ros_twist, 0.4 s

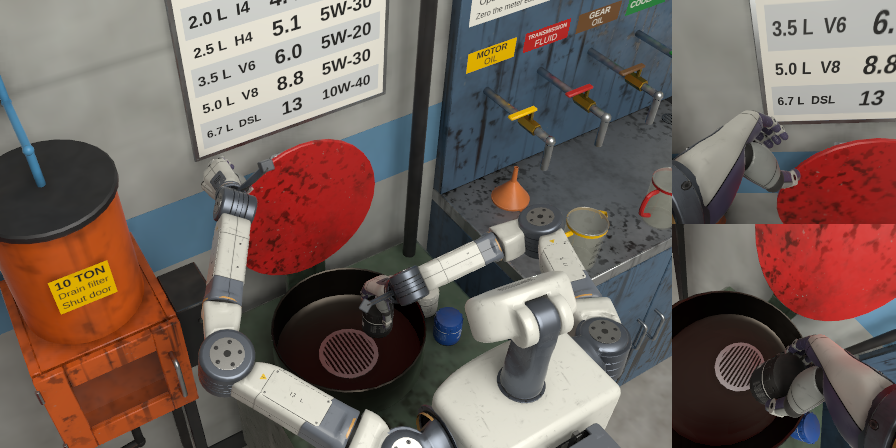R 541 -34 972, -1 -1 -100, 100 -1 -1, 69, tips 15 7 125, 21 90 126, 4 91 125, -12 86 122, -27 88 110. L 796 181 1314, 46 -52 -72, -89 -30 -35, 49, tips 15 -15 125, 21 -79 125, 4 -79 125, -12 -80 122, -28 -82 109. Camera -423 619 2435, 62 -35 -71, -50 -86 -1

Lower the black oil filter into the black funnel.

right_twist: {linear: {x: 0.136, y: 0.087, z: -0.148}, angular: {x: -0.01, y: 0.00, z: 0.35}}
right_gripper: {position: 0.054}
right_thumb: {thumb_x: 0.000, thumb_y: 0.000, thumb_z: 0.000}
right_index: {index_x: 0.000, index_y: 0.000, index_z: 0.000}
right_middle: {middle_x: 0.000, middle_y: 0.000, middle_z: 0.000}
right_ring: {ring_x: 0.000, ring_y: 0.000, ring_z: 0.000}
right_little: {little_x: 0.000, little_y: 0.000, little_z: 0.000}
left_twist: {linear: {x: 0.060, y: -0.095, z: -0.124}, angular: {x: -0.10, y: -0.08, z: 0.02}}
left_gripper: {position: 0.050}
left_thumb: {thumb_x: 0.000, thumb_y: 0.000, thumb_z: 0.000}
left_index: {index_x: 0.000, index_y: 0.000, index_z: 0.000}
left_middle: {middle_x: 0.000, middle_y: 0.000, middle_z: 0.000}
left_ring: {ring_x: 0.000, ring_y: 0.000, ring_z: 0.000}
left_little: {little_x: 0.000, little_y: 0.000, little_z: 0.000}
